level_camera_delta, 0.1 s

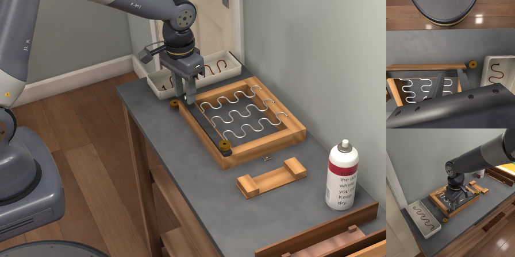R -83 901 1239, 1 100 0, -65 0 76, 35. Camera 985, -4 63 78, 100 7 0

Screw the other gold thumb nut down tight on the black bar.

R487501523500445500500
